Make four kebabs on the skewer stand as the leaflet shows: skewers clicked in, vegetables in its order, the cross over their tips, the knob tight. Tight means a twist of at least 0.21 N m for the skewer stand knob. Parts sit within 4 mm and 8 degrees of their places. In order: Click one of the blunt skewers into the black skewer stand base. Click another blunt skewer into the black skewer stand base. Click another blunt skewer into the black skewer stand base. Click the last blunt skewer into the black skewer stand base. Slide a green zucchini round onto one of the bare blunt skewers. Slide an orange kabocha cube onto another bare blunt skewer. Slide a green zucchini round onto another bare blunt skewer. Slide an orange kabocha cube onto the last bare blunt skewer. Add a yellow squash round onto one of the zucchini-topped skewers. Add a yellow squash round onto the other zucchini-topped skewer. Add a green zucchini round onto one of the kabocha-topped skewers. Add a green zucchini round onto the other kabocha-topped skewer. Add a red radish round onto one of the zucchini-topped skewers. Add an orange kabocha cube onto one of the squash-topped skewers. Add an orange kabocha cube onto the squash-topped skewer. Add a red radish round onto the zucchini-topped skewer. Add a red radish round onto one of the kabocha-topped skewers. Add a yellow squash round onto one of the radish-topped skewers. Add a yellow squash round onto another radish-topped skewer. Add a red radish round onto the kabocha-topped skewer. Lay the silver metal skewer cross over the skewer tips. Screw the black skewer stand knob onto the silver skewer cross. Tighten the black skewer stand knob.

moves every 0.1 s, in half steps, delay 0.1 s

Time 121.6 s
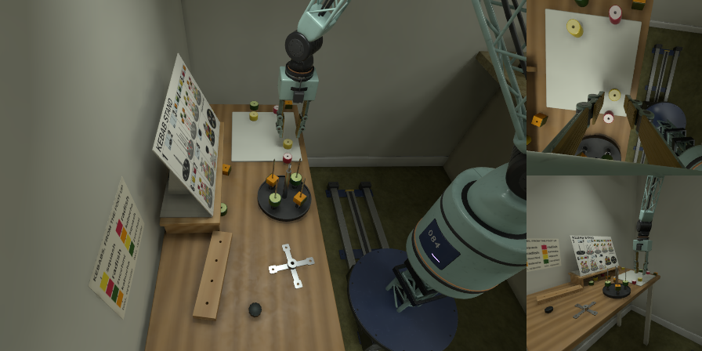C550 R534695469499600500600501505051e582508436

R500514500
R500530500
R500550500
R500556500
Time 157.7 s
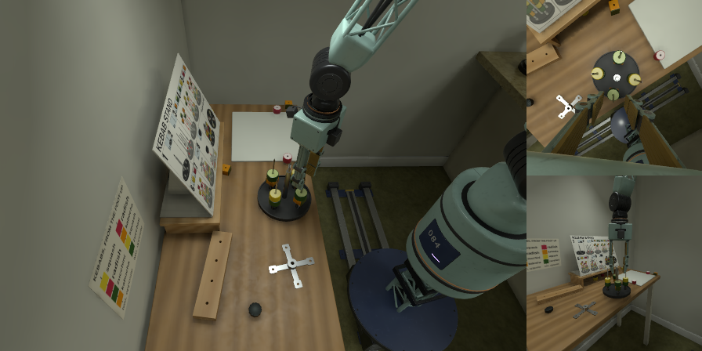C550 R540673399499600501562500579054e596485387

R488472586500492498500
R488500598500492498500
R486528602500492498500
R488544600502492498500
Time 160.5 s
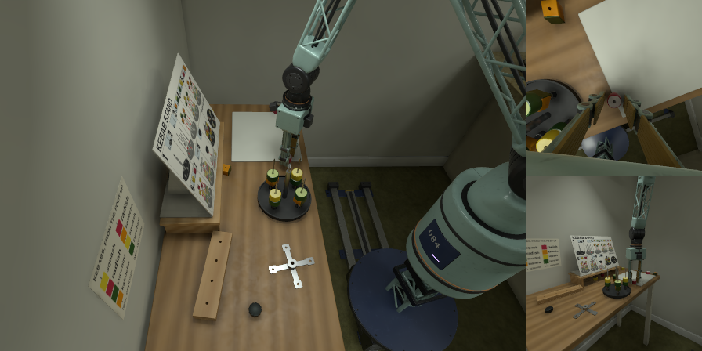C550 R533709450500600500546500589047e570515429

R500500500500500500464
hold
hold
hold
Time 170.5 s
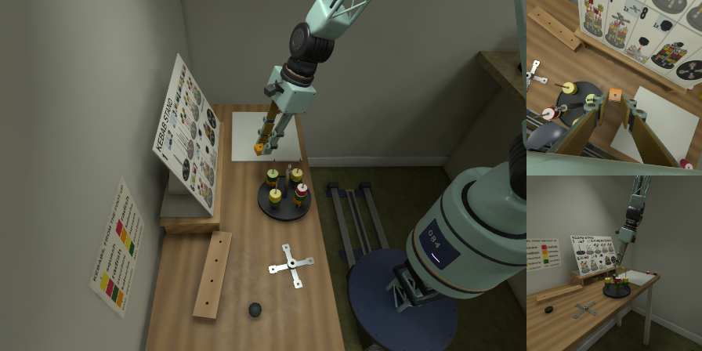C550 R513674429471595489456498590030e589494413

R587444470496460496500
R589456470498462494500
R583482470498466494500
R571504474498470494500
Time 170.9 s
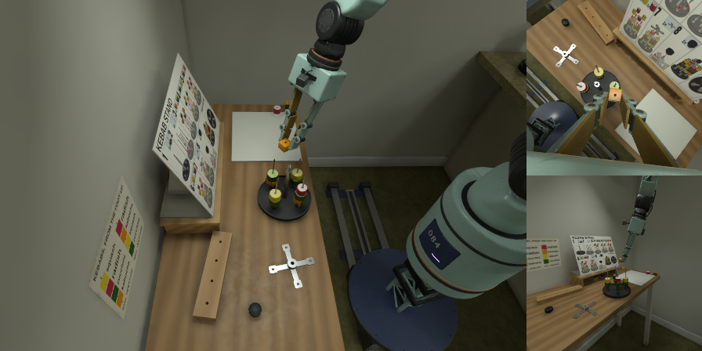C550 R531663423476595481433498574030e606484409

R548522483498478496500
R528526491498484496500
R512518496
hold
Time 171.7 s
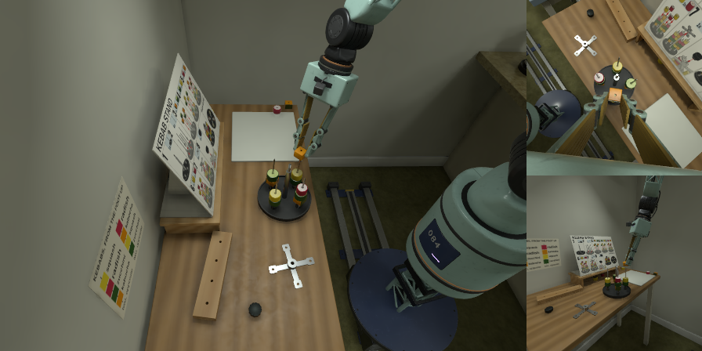C550 R540667420481595477423500564030e607483410

R502514504
R502516502
R500518500
R500516500
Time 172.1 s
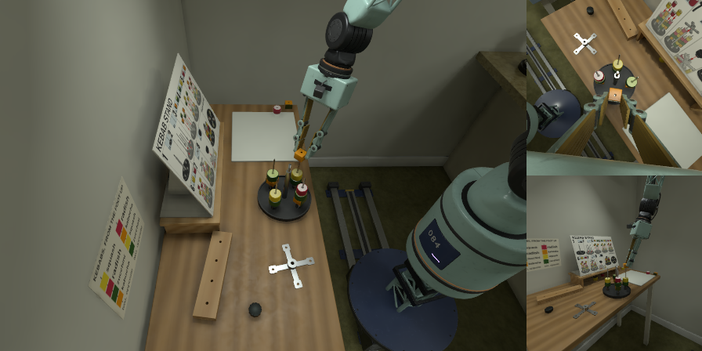C550 R541670421481595477423500564030e605485412

R500508500
hold
hold
hold
R500512500
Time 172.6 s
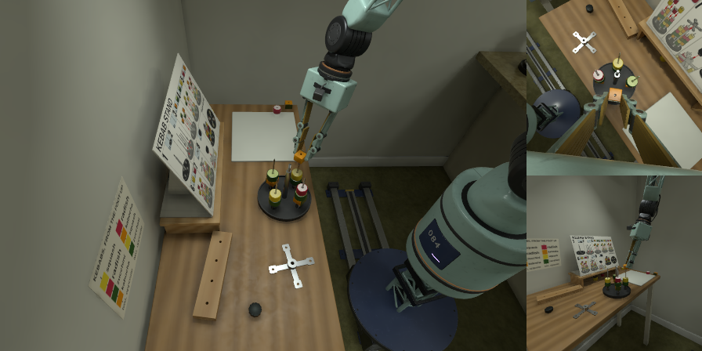C550 R541672421481595477423500564030e604486413

R500524500
R498542500
R500550500
R500550500
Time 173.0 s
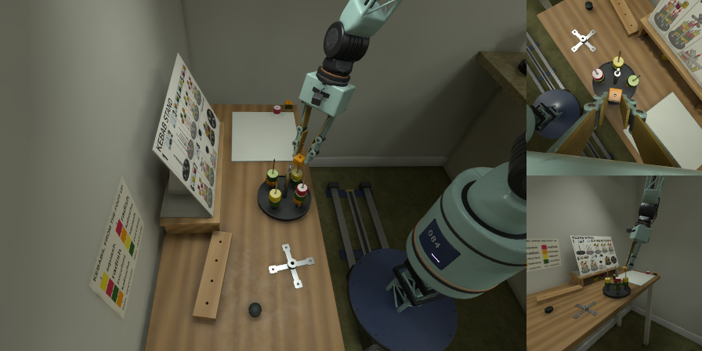C550 R541676421481595477423500564030e599489415

R502542500
R500532502
R500522502502500500518
R500510500
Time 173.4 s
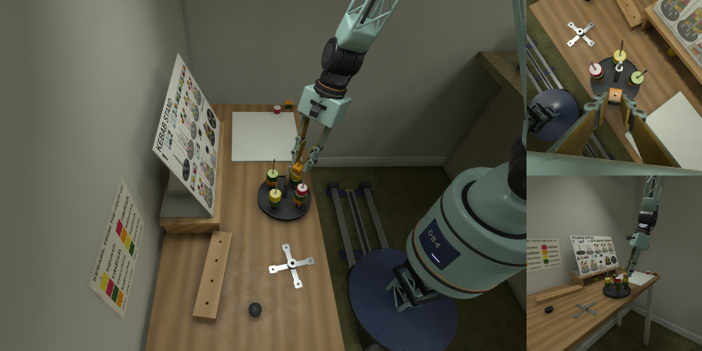C550 R541685421481595477423500564030e592494420

hold
R500500500500500500500
hold
hold
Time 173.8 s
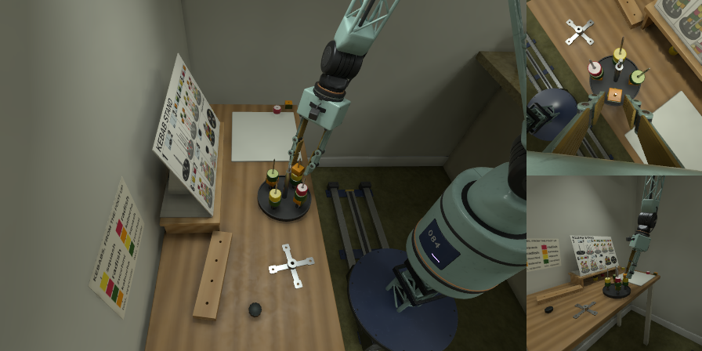C550 R541687421481596477423500564048e591495420

hold
R502486504
R506470508
R510454518500496500500
R509450532502492498500
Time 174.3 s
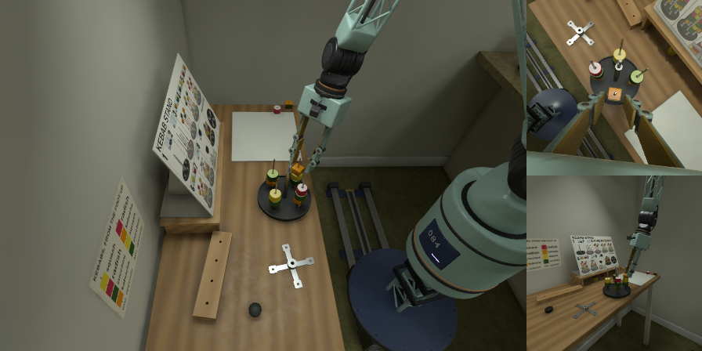C550 R542684422481596477423500564048e594493419

R507456560504486496500
R504466584506482494500
R500482602506480494500
R499490608506480494500
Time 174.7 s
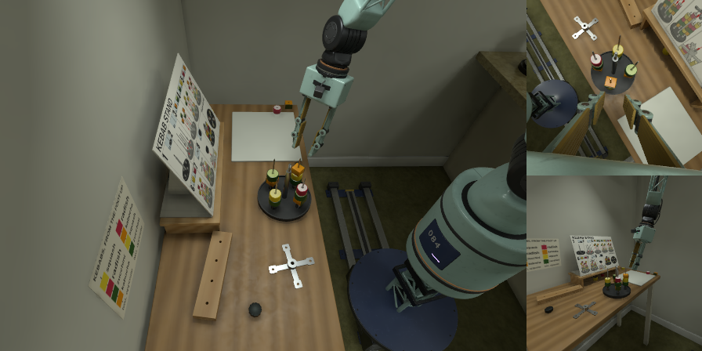C550 R543675433484596478417499556048e602489420

R499498610508480494500
R497502610510478496500
R497508610510478496500
R497512610510480496500
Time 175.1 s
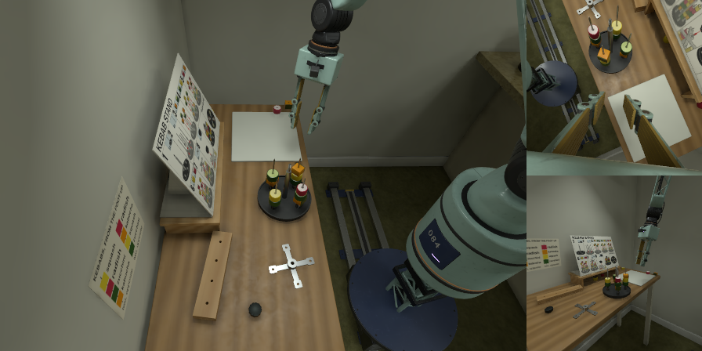C550 R542673456490597480410500543048e602493431

R497514610512480496500
R495516608512480498500
R495518608512480498500
R495522610512480498500
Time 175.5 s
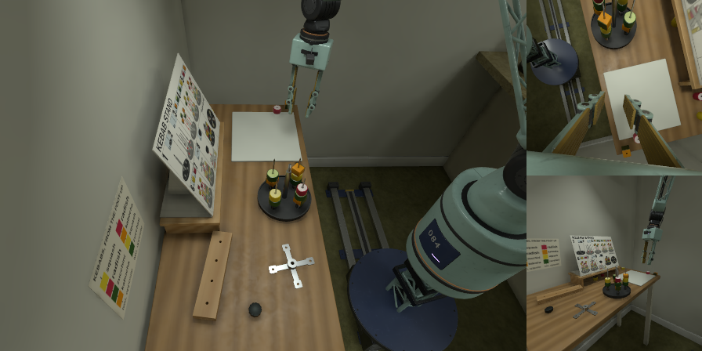C550 R542676479495598483404500529048e599500442

R495526608512478498500
R495530608514478500500
R492534606514478500500
R494536604514480500500
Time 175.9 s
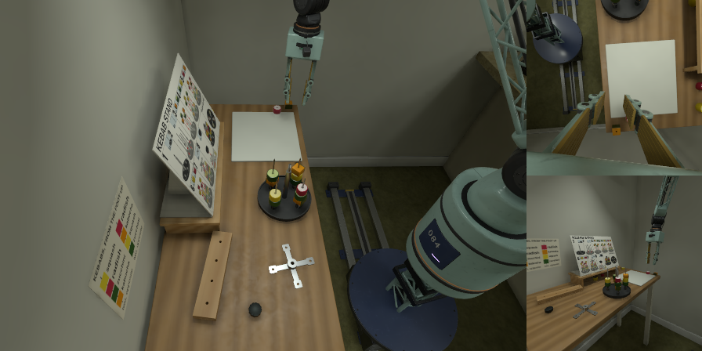C550 R540680502499599488401500513048e596509454

R494542602512480500500
R494546598512480502500
R494552586512480502500
R496552570512484502500
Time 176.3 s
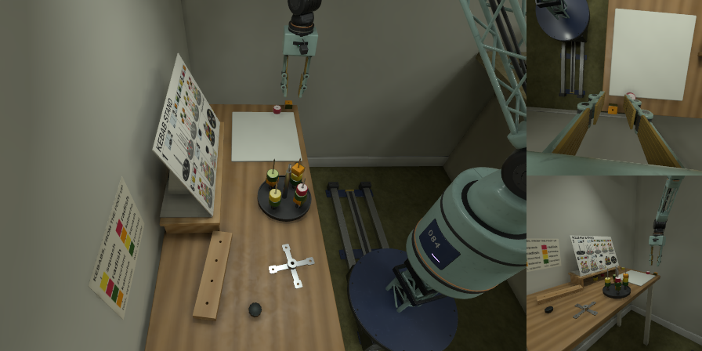C550 R539688523500600494400500498048e593520465

R497544548512488502500
R499532528510492502500
R500516512
hold
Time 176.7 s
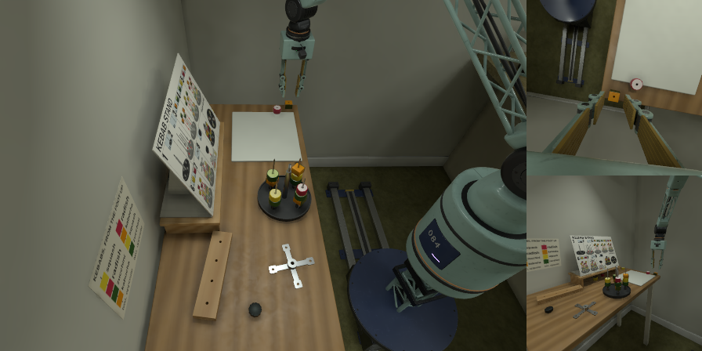C550 R538697534500600498401500489048e590528472

R500500500
hold
hold
hold
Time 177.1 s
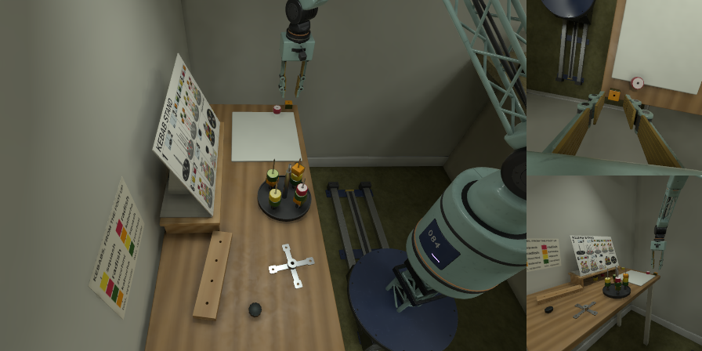C550 R538698535500600500401500488048e590528472

R500514500
R500530500
R500550500
R500556498
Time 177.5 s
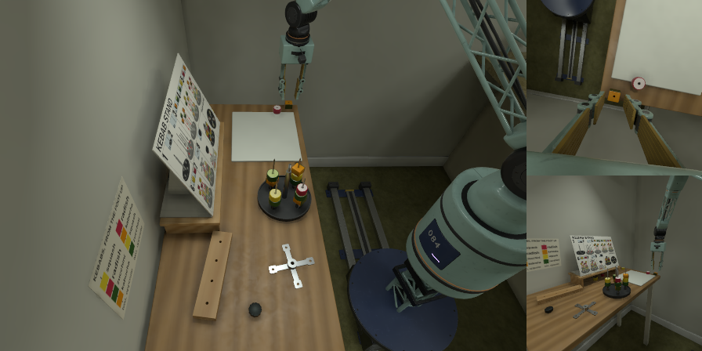C550 R538702535500600500401500488048e589530473

R500550500
R500534500
R500518500
hold
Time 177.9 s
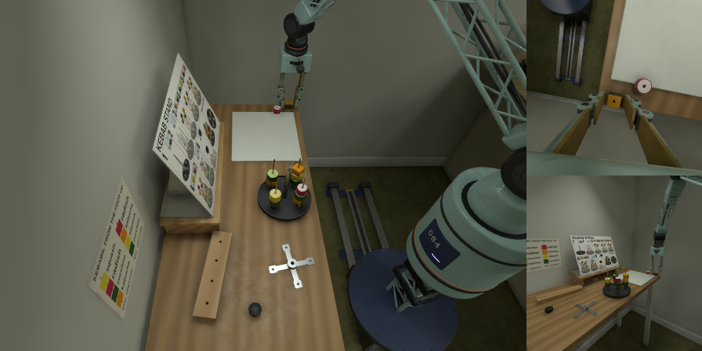C550 R538712535500600500401500488048e587536476

hold
R500498500500500500460
R500500500500500500460
R500500500500500500460
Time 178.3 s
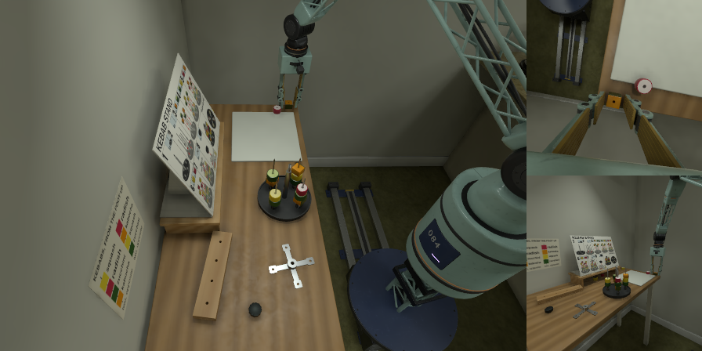C550 R538712535500600500401500488048e586537476

hold
R500500500500500500462
hold
hold
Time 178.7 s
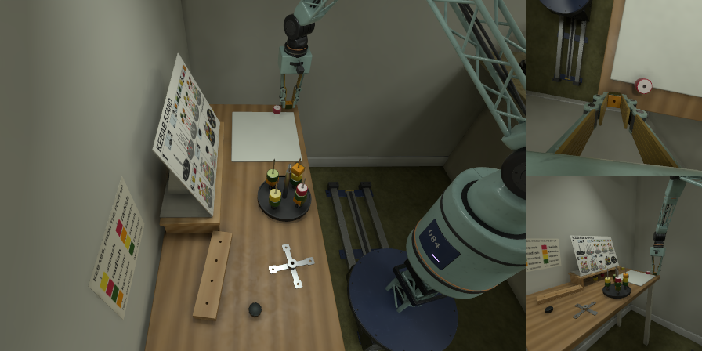C550 R538712535500600500401500488030e586537476

hold
R500486500
R500470498
R500448484500504500500
R495438468498510500500
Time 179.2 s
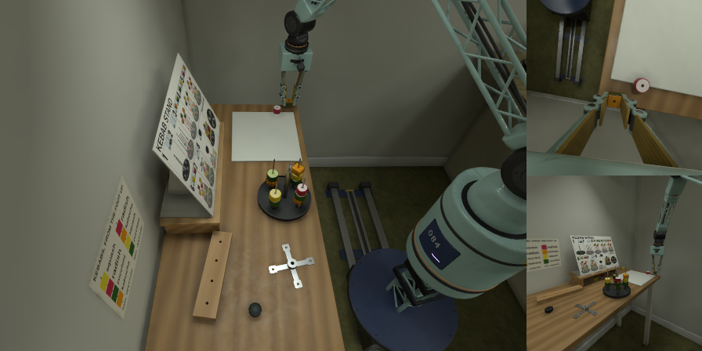C550 R538707534500600500401500488030e587535475

R493430444498514498500
R490432426498516498500
R488440414498516498500
R488444410498514498500
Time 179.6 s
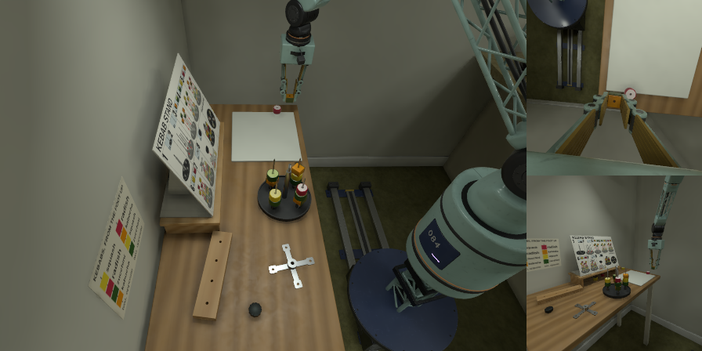C550 R537693522499600501400499499030e590522465

R486450406496514498500
R486452404496516498500
R486456404496516498500
R486460402494516498500
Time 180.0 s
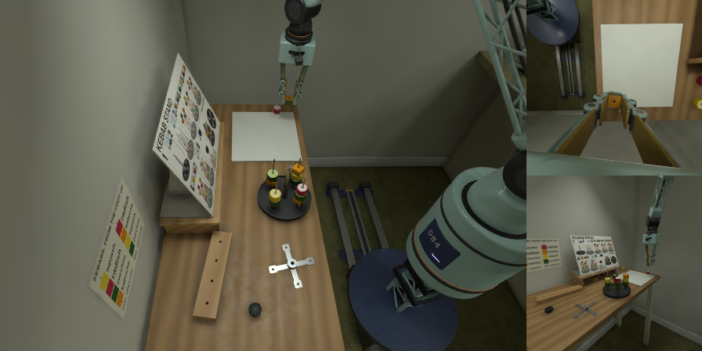C550 R534683502499600502401499511030e591510450

R486462402494516498500
R486462402496516498500
R486464398496514498500
R486466398496514500500
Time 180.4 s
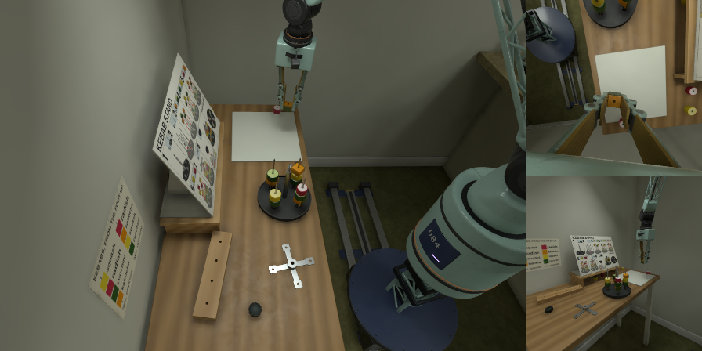C550 R531674481500600502403499522030e592501436

R486470398496516500500
R488472398496516500500
R486474398496516498500
R486476398496516498500
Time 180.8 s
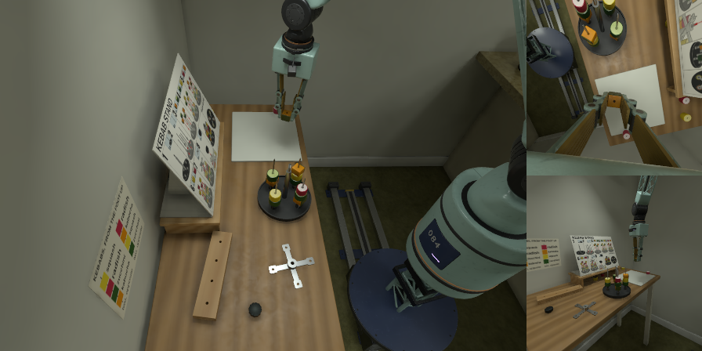C550 R529668460499600502406499533030e594494421

R484478396496516498500
R484478394496514500500
R486482394494514500500
R486486394494516500500
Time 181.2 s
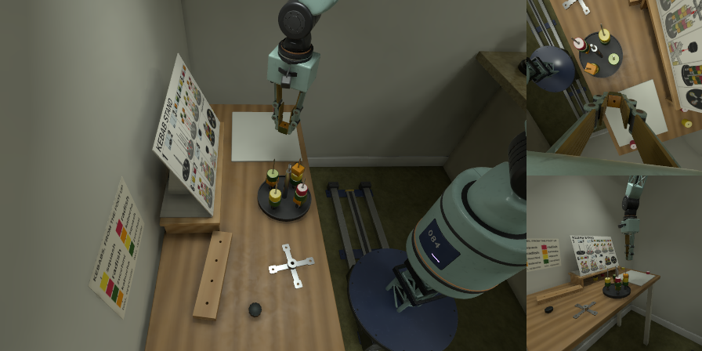C550 R526663438500600502410499544030e595489408

R484490394496516500500
R485496392496516500500
R486504394496516500500
R486510396494516500500
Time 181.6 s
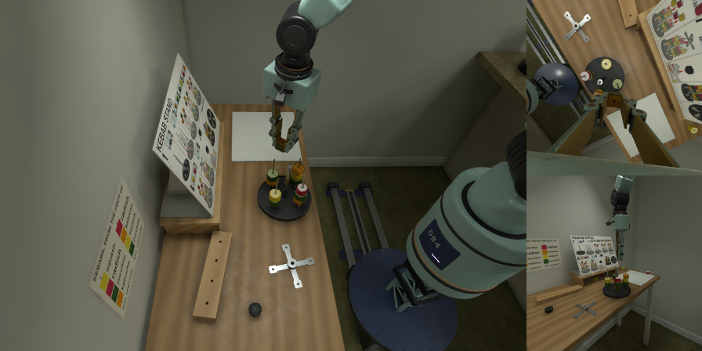C550 R523661416500600502416499555030e595486395

R486518408494514500500
R488526424496512500500
R493528448496508500500
R495524468496504500500
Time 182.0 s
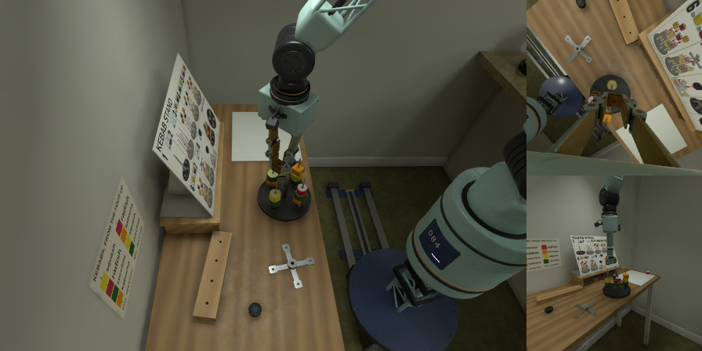C550 R520665398500600502422499563030e592487386

R498512486
hold
hold
hold
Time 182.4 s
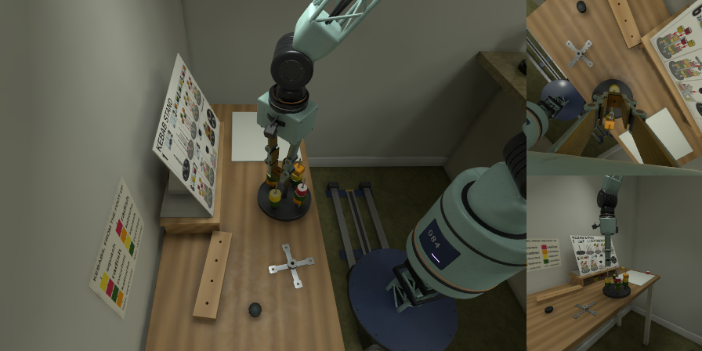C550 R520668395500600500423500563030e589488385

R500512500
R500522500
R498530500
R500532500
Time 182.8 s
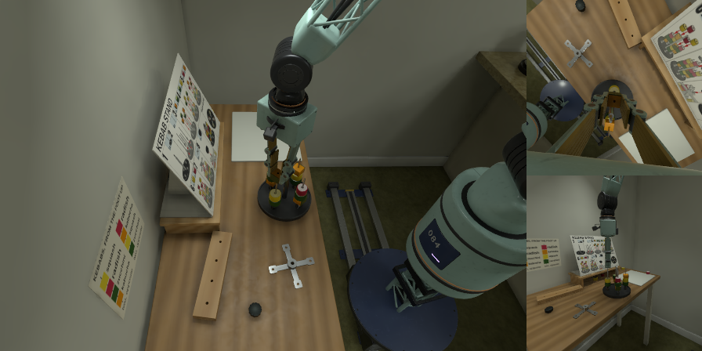C550 R520671395500600500423500563030e588489385

R500542500
R500552500
R500556500500502502500
R500552500
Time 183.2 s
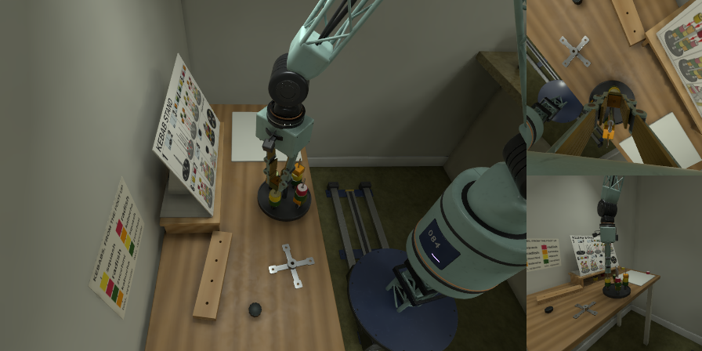C550 R520679395501600500423500563030e581494386

R500538500500500502500
R500526500500500500518
R500512500500500500500
hold
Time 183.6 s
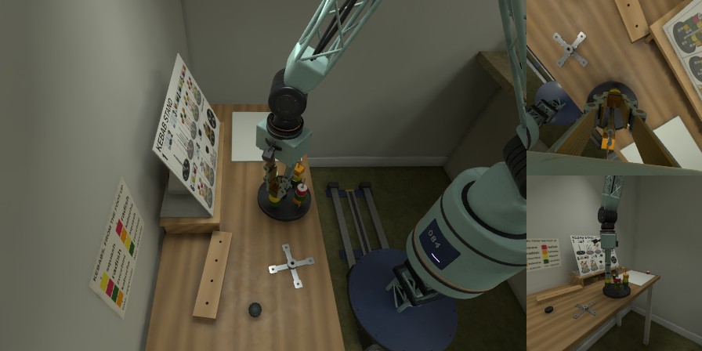C550 R520688395500600500423500564030e574499387

hold
hold
hold
hold
hold
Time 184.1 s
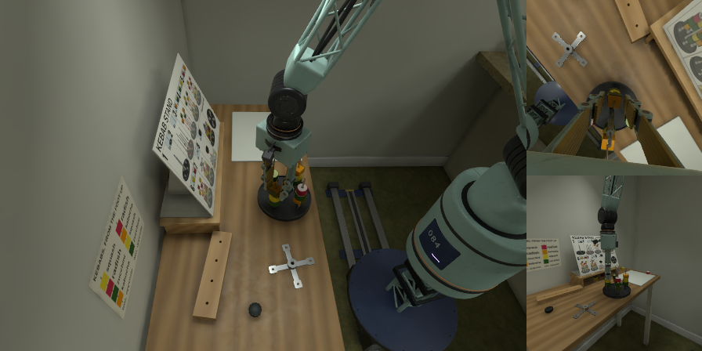C550 R520688395500600500423500564048e574499387

R500486500
R500468500
R502446500
R502434502
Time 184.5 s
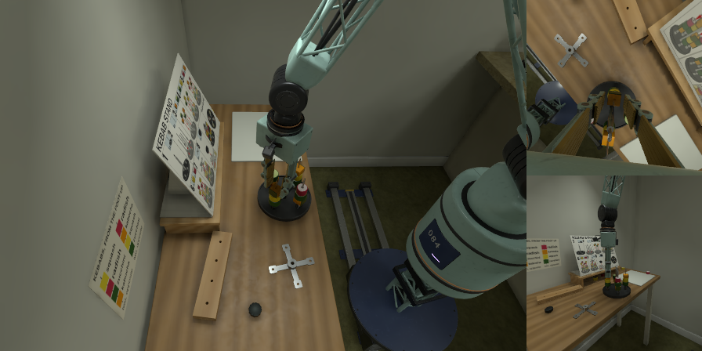C550 R520684395500600500423500564048e576497387

R510430514500498500500
R521434528498498500500
R523436549498496500500
R516438570498496500500
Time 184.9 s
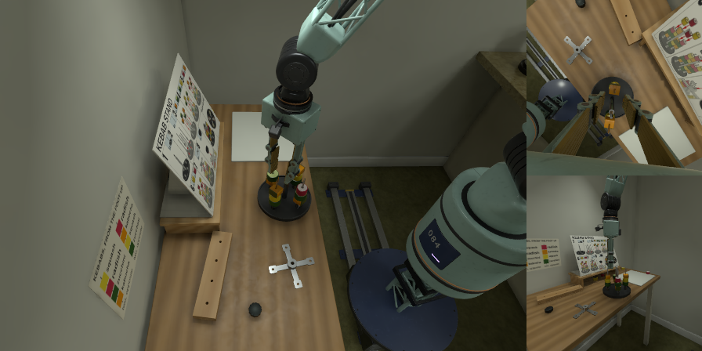C550 R523669399499600499422499563048e589489387

R502448588498496500500
R490466598498496500500
R476482603498496500500
R466494605498496500500
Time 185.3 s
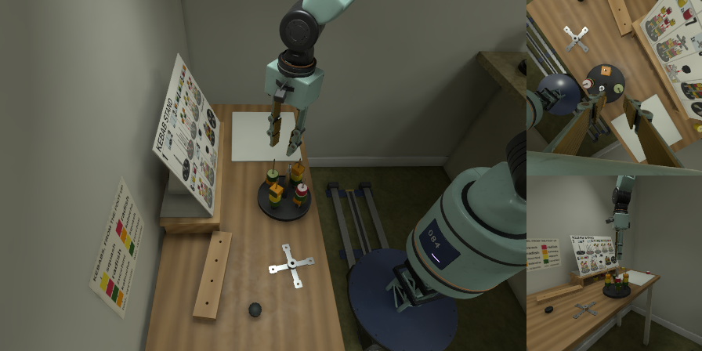C550 R522659418497600497420500560048e598485395

R458504603500496500500
R456514601500496502500
R452520597502496502500
R448524595502496502500
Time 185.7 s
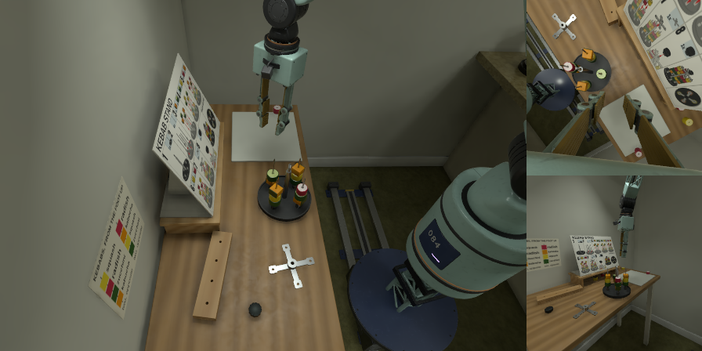C550 R514660439497600494418501558048e592490408

R444528591502496504500
R444532589500494504500
R440534587
R436538586502496504500
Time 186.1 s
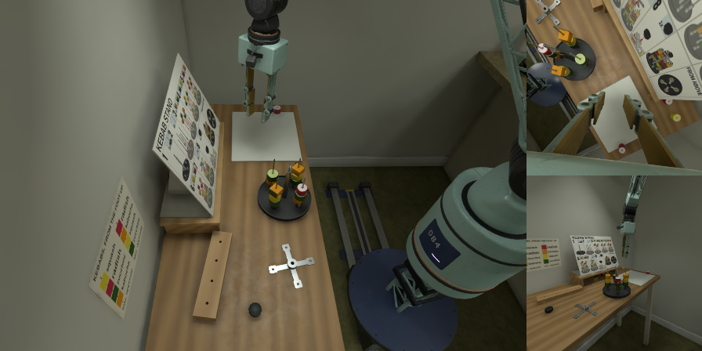C550 R504665456497600492416502555048e583501421

R436542582502496506500
R434544578500496506500
R432546574500496506500
R428550572500496506500
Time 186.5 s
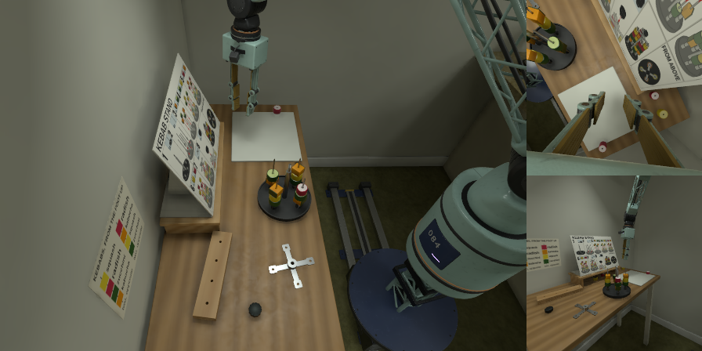C550 R490673473497599490415503552048e572515434

R426554566500496506500
R423556560500496506500
R419558552502496506500
R417560544502496508500
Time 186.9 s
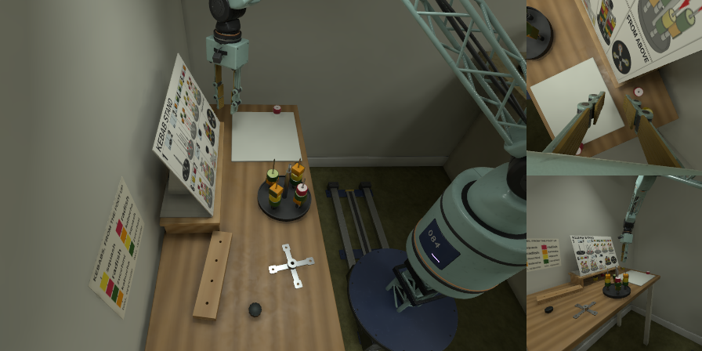C550 R473684489496599487413503548048e561534445

R421560530500496508500
R432554518
R448540507
R466526501502500506500
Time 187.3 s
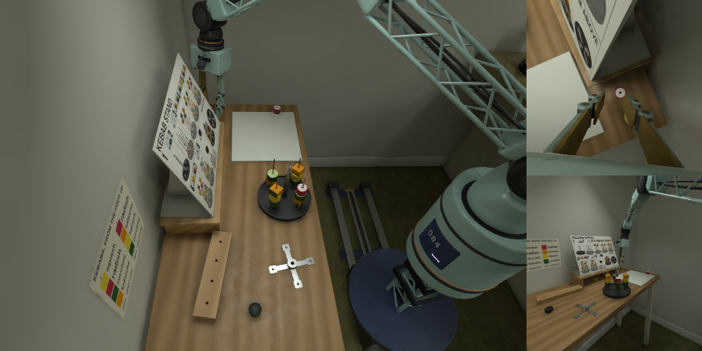C550 R458695495495599486411503546048e550554451

R482512498
hold
hold
hold
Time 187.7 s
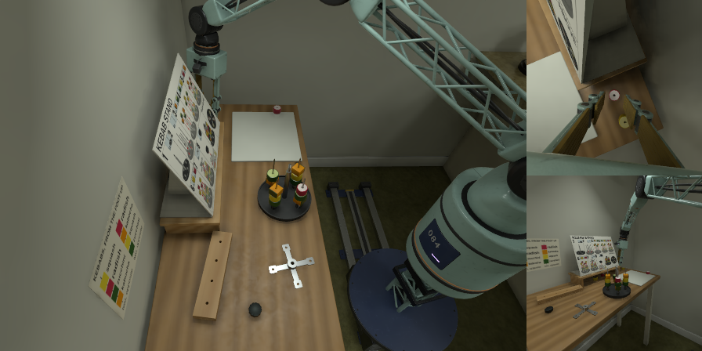C550 R454698494494599486411501546048e548558451

R500516498
R498532496
R496550494
R496556492
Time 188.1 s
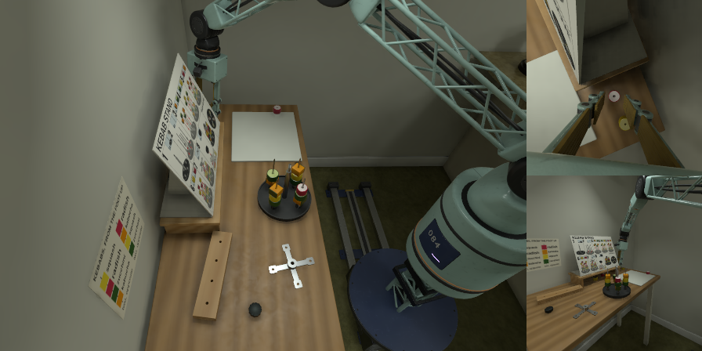C550 R454702494493599486411500546048e547559451

R498550494
R498536494
R498514498
hold
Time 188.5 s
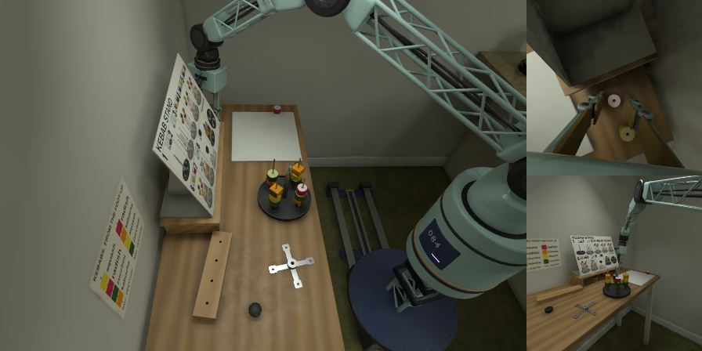C550 R454711493493599486411500546048e545565451

hold
R500500500500500500460
R500500500500500500460
R500500500500500500460
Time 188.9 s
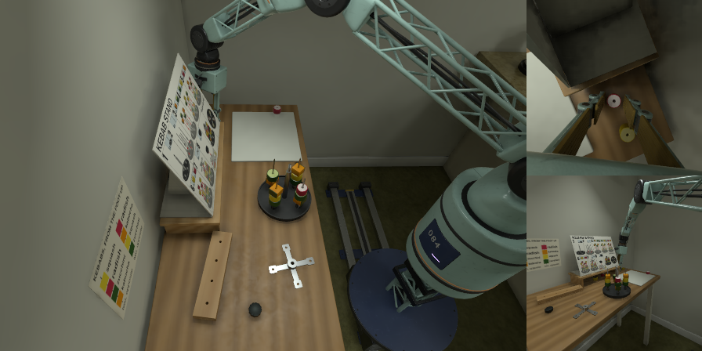C550 R454711493493599487411500546042e545565451

R500500498500500500465
hold
R500500500
hold
hold
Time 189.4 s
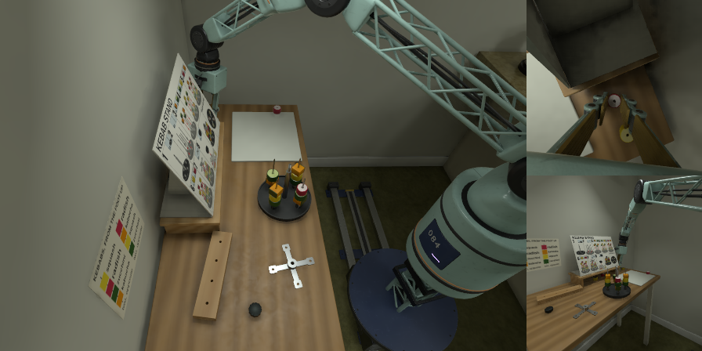C550 R454711493493599487411500546029e545565451

hold
R502486502
R504472504
R512460510500498500500
R522458515500496500500
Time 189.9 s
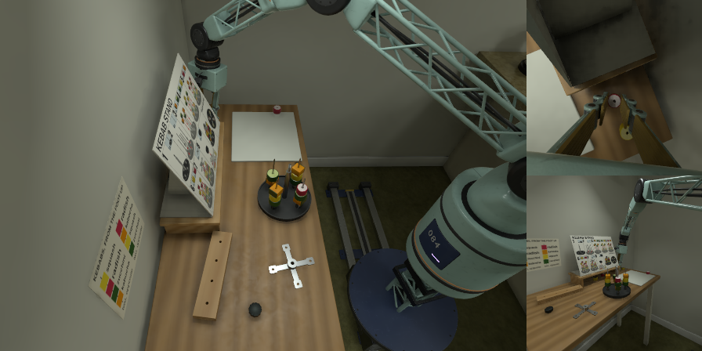C550 R454709493493599487411500546029e545563451

R544452515500492498500
R564444510500488498500
R576438494498488498500
R579436476498486498500
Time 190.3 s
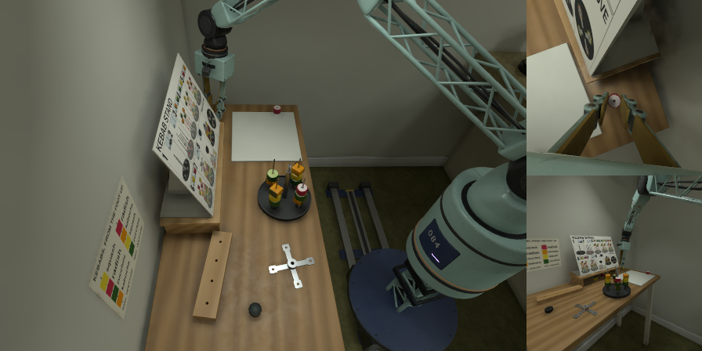C550 R460700496493599487409499542029e552552452

R577438462498486496500
R577440454498486494500
R573444444498486494500
R571446438498484494500
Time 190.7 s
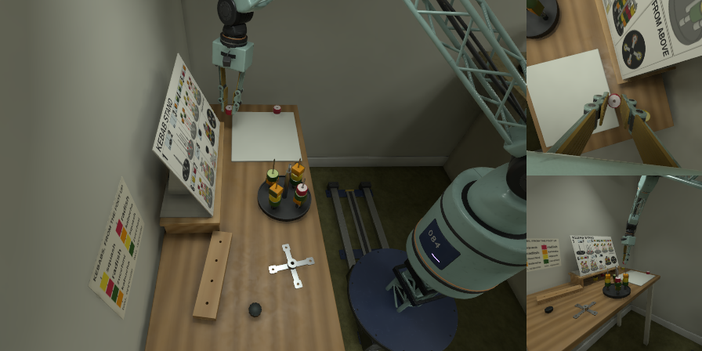C550 R479686489493599487405497533029e564532447

R566448432498484494500
R564452428498486494500
R562454425498486494500
R560456423496484494500
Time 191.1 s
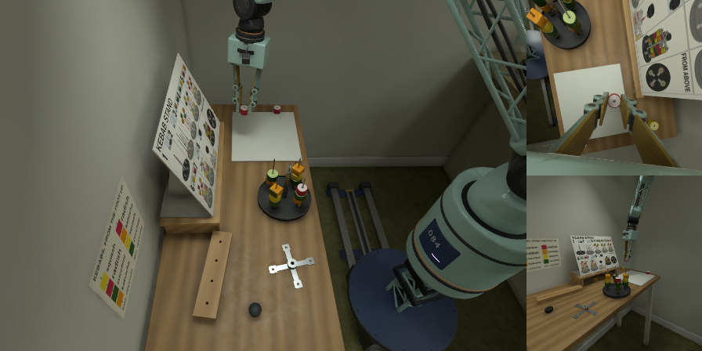C550 R493675476494599487403498523029e574515437

R556460419496484496500
R554464415496486496500
R552468411496486496500
R548472407498486496500
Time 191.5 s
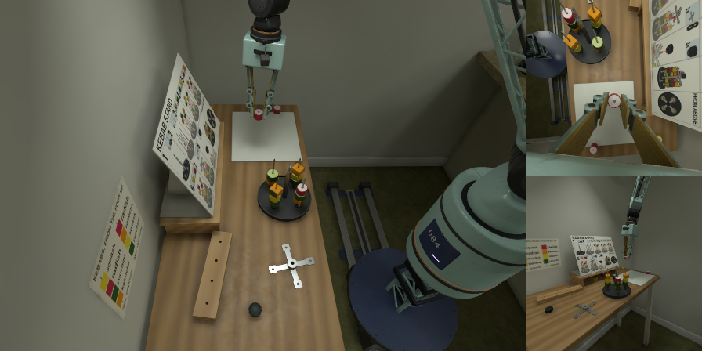C550 R506666459496599486401498512029e583502426

R544478405498486496500
R540484399496486496500
R530496397496486496500
R520506398496486496500
